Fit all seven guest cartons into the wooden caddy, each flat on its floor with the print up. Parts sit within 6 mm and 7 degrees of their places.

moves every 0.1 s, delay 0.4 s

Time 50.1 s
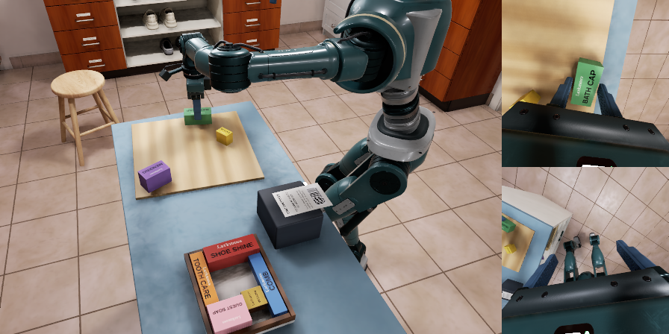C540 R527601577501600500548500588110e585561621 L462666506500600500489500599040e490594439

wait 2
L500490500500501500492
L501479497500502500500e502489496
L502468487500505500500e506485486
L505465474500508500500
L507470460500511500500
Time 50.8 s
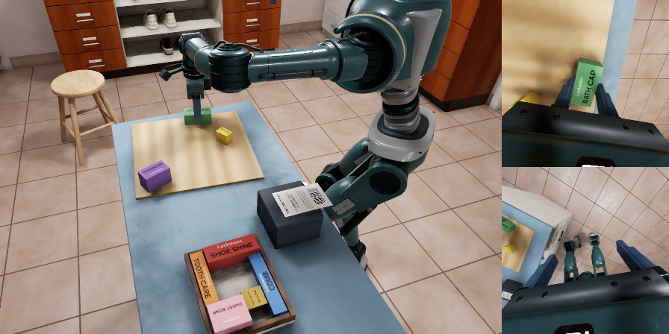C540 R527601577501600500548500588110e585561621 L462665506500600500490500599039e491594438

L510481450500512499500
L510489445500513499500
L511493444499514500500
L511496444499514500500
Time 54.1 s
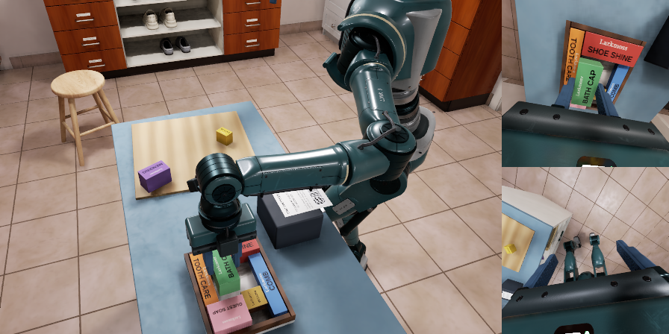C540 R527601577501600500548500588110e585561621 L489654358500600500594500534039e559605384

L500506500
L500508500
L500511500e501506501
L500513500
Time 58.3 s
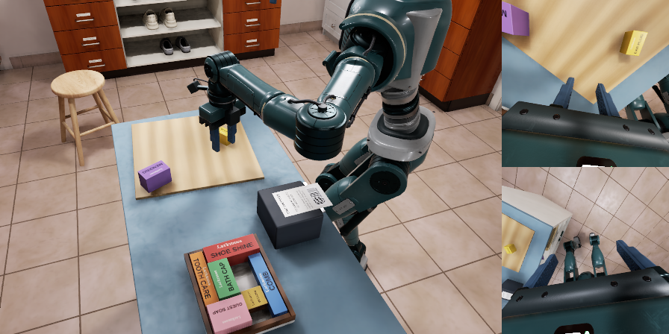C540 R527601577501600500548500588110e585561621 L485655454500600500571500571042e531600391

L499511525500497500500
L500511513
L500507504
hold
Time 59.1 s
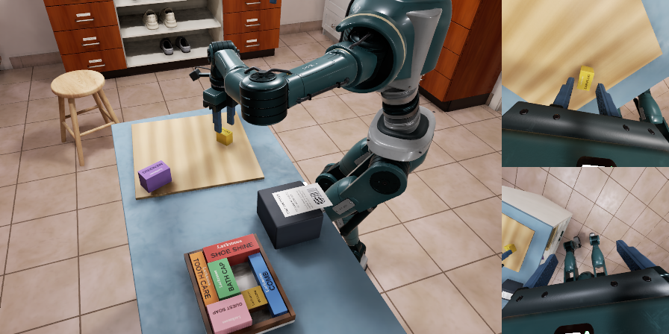C540 R527601577501600500548500588110e585561621 L483660480500600500563500578042e507595409

L499513500500501500500
L500514500500501500493e498499504
L500512500
L499508500
L500504500
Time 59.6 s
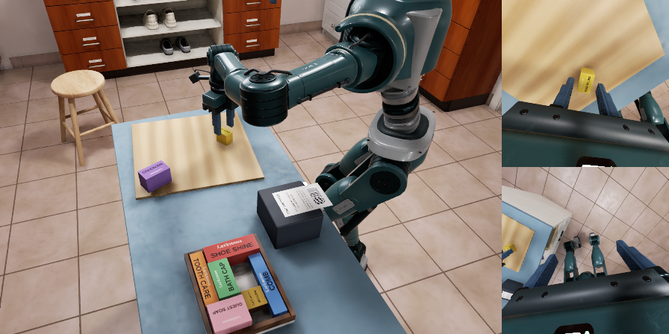C540 R527601577501600500548500588110e585561621 L483664480500600501564500577042e507595410

hold
hold
L500500500500500500487
hold
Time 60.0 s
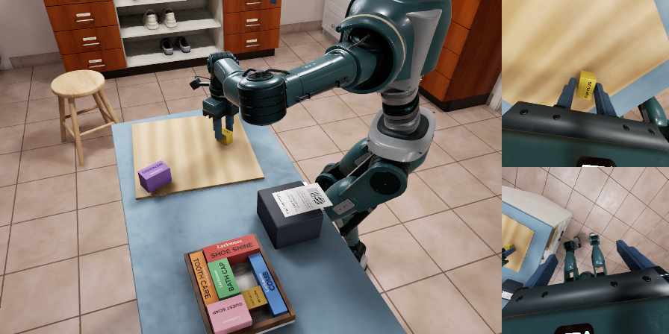C540 R527601577501600500548500588110e585561621 L483667480500600501564500576035e506595410

hold
hold
hold
L500500500500500500494
hold
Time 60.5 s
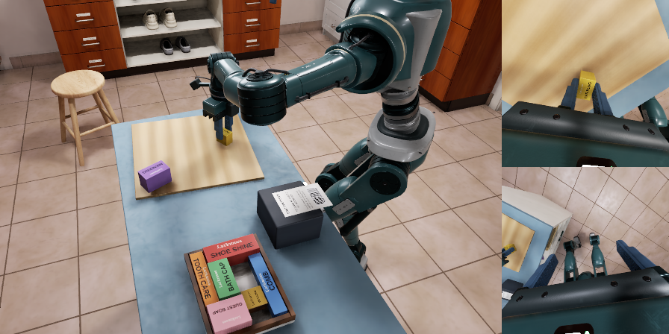C540 R527601577501600500548500588110e585561621 L483667480500600501565500576025e506595410

hold
L500492500500499500492
L500482498500498500500
L502470489500496500500
L504465479500494500500
L506470465500491500500
L508480455499490500500
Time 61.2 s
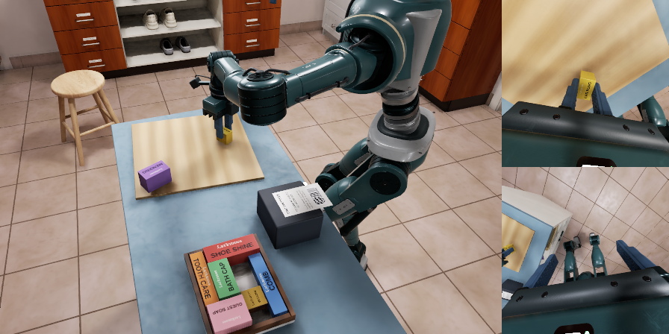C540 R527601577501600500548500588110e585561621 L483664479500600501563500577025e507595409

L509489449499490499500
L509493447499490499500
L509496446500489500500
L509498446500488500500
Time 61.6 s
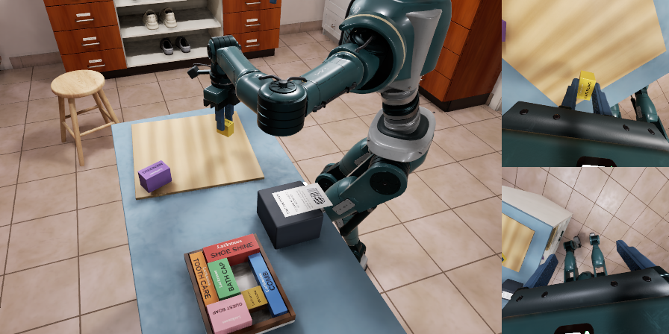C540 R527601577501600500548500588110e585561621 L485652466499600501554500584025e519596398

L509499446499488500500e547517486
L508500447499488500500e543517491
L508501447499487499500
L509501447500487499500e539503495
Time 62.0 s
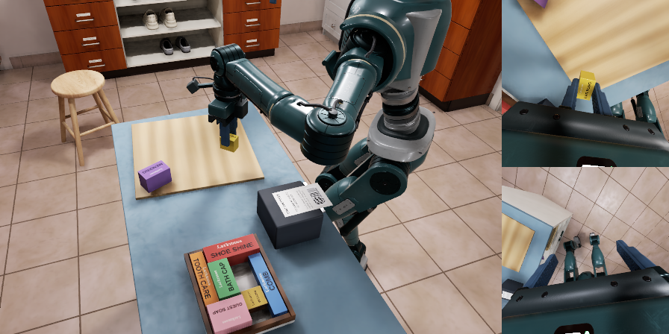C540 R527601577501600500548500588110e585561621 L489650446499600501542499591025e535601390

L509501447500487500500e535497497
L509501447499487500500e532491498
L509500447499488500500e529490499
L509500446499488500500e523496501
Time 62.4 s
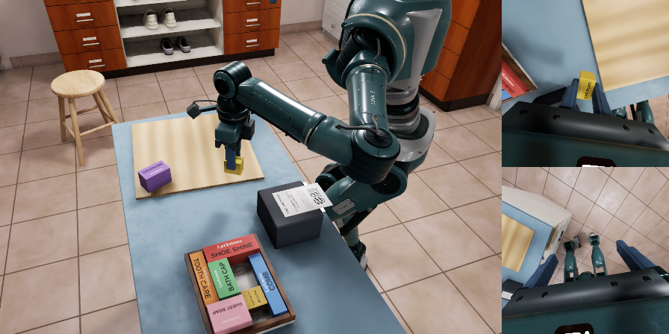C540 R527601577501600500548500588110e585561621 L493650421500600501522499597025e558608385

L508500446499487500500
L508501447500487500500
L509501447500488500500
L509501447499489500500e508502501
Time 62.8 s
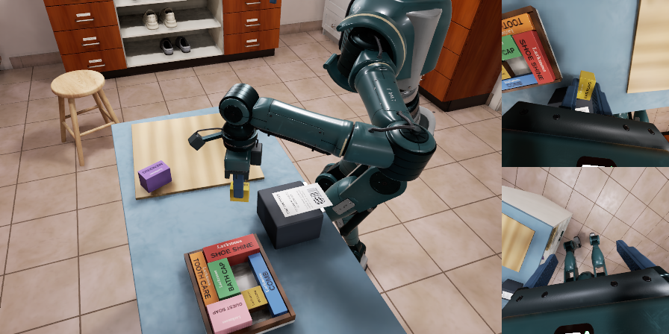C540 R527601577501600500548500588110e585561621 L497650398500600501504499600025e570605384

L509501447499489500500
L509502447499489500500
L509504447499490500500
L508506448499491500500e491499499
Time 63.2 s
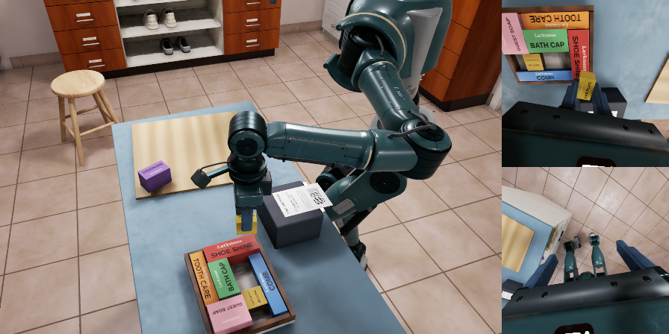C540 R527601577501600500548500588110e585561622 L501650376500600501486499599025e574605385

L507507454499492500500e487500498
L505509462499494500500e487502499
L503511476499496500500
L501511488
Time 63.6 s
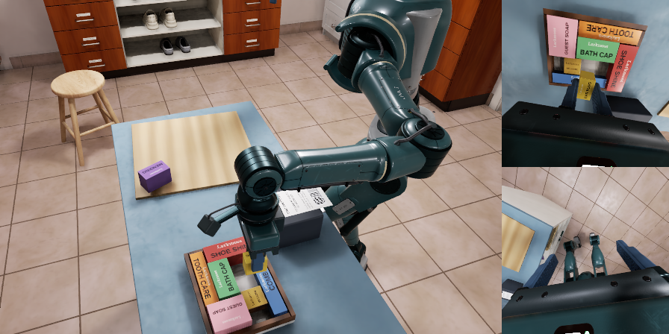C540 R527601577501600500548500588110e585561621 L505651354500600501471499596025e573604385

L500507496
hold
hold
hold
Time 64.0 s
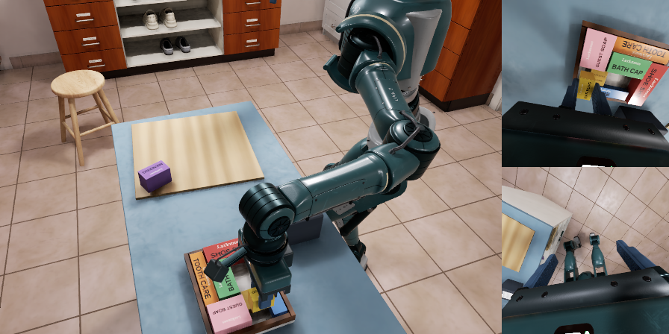C540 R527601577501600500548500588110e585561621 L507655343500600501465500594025e569604384

L500502500
L500503500
L500504500
L500505501
L500506501
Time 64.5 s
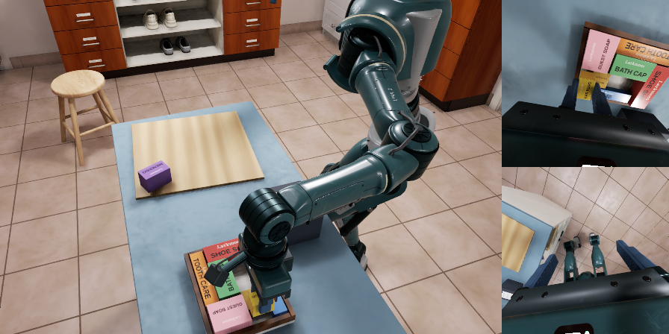C540 R527601577501600500548500588110e585561621 L507656342500600500465500594025e569605384

L499508500
L499511500
L499513500
L500512500
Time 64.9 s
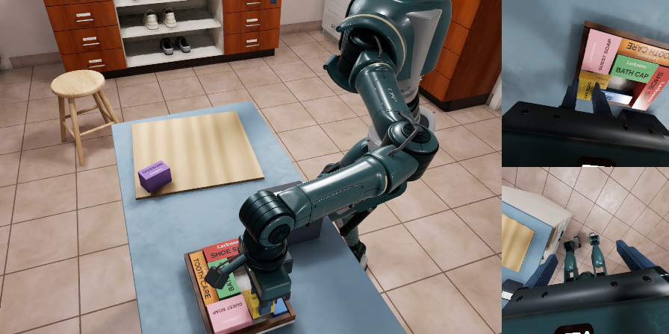C540 R527601577501600500548500588110e585561621 L507658342500600500465500594025e569605384

L501510500
L500507500
L500505500
L500504500
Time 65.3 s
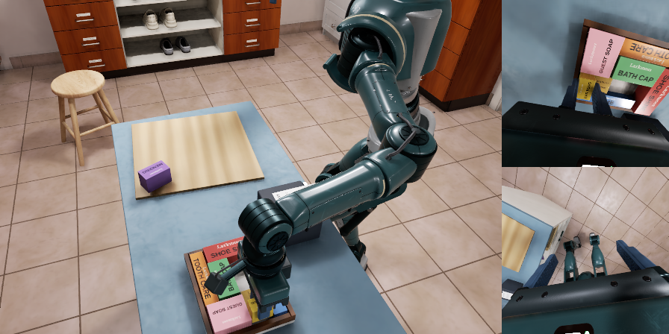C540 R527601577501600500548500588110e585561621 L507663342500600500465500594025e568607384

L500503500
hold
hold
L500501500500500500510
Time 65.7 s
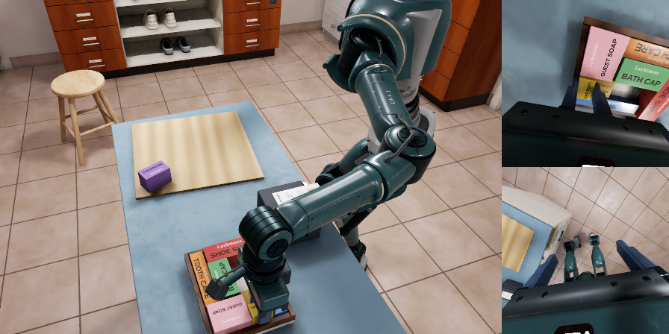C540 R527601577501600500548500588110e585561621 L507666342500600500465500594025e568607384

L500501500500500500509
hold
hold
hold
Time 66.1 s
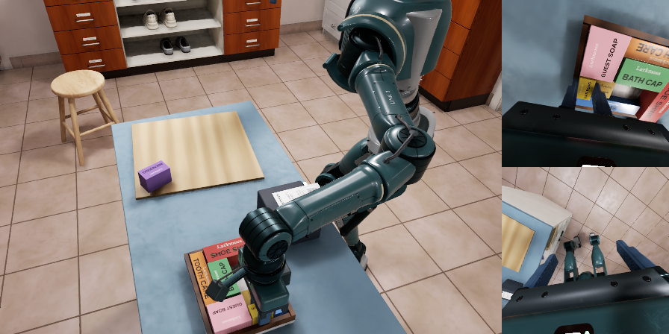C540 R527601577501600500548500588110e585561621 L507666342500600500465500594025e568607385

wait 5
L500491500
L499481502500501500500e501498500
L491476513500505500500
L482477525500509500500
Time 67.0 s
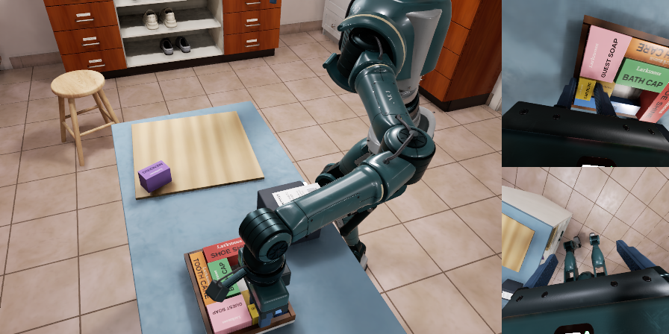C540 R527601577501600500548500588110e585561621 L507666342500600500465500594034e568607385

L474483536500513500500
L471490543500515500512
L469496546500516500500e487501500
L468498546500517500520e481502500
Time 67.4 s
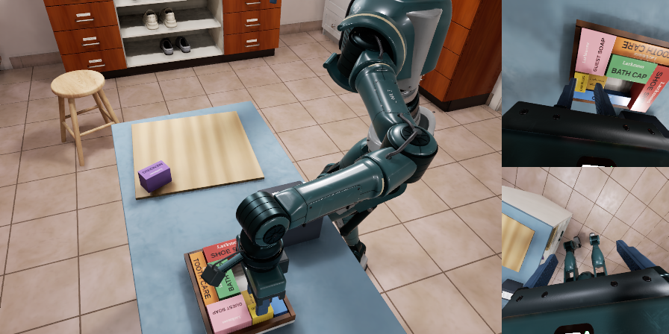C540 R527601577501600500548500588110e585561621 L503658347500600500472500596034e568605384

L467498545501518500500e477498500
L468499546501519500517e475497501
L468499546500519500500e473498503
L468499545500519500516e469496504
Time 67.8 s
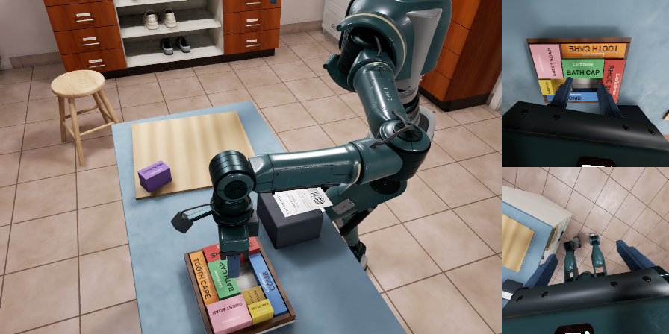C540 R527601577501600500548500588110e585561621 L492655363500600499491501600050e565605384

L468500545500519500500
L469501546500519500500
L468499546501518501500
L469500545501518500500
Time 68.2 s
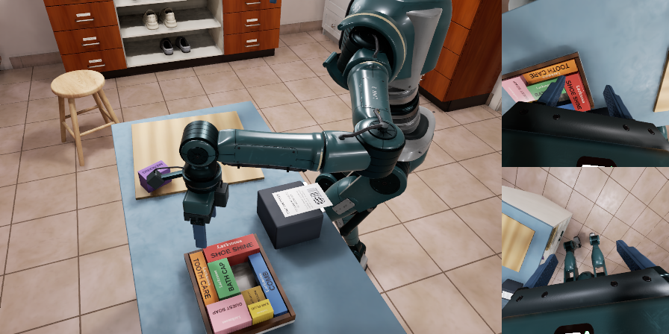C540 R527601577501600500548500588110e585561621 L478654383500600500519500598076e555604385

L468500545500518500500
L468501546500518500500
L468502545500516500500
L469502544500515501500
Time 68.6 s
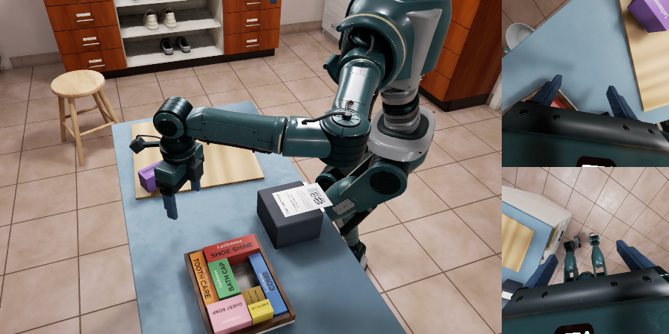C540 R527601577501600500548500588110e585561621 L465655402500600500545500590084e540601388

L472503540500513501500
L476504534500510500500
L483506524500506500500
L490507514500503501500
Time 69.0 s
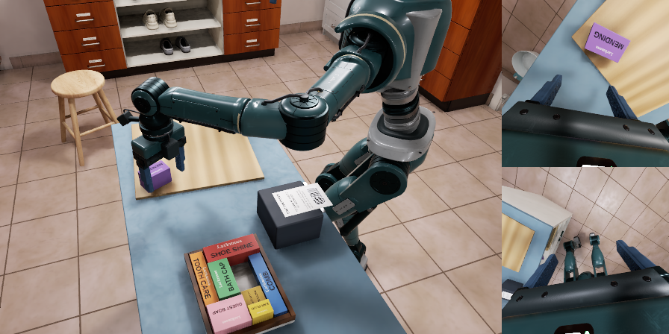C540 R527601577501600500548500588110e585561621 L450655423500600500568500574084e520597398

L496505506
hold
hold
hold
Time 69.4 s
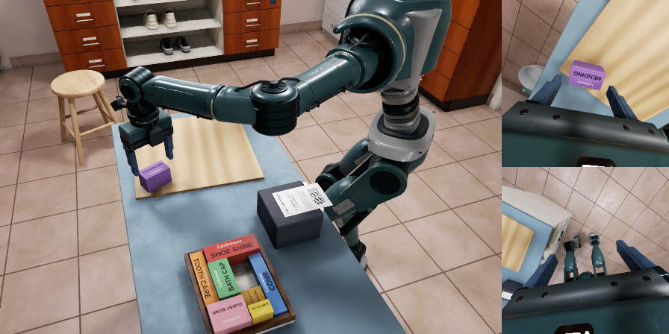C540 R527601577501600500548500588110e585561621 L442658434500600500575500566084e511597405

L501505499
Re500500500 L501511498500500500493e500498500
L501513498
L500510500
L500507500
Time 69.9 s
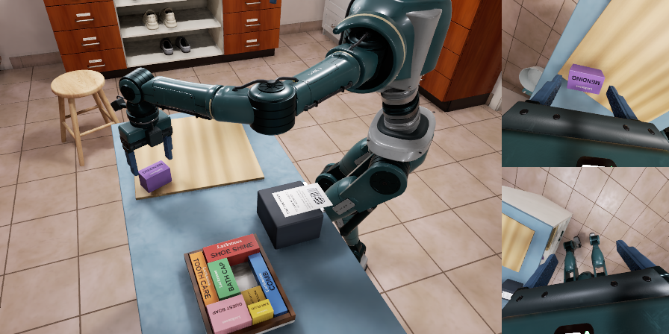C540 R527601577501600500548500588110e585561621 L442659435499600500575501566084e511597406

hold
hold
L500500500500500500486
hold
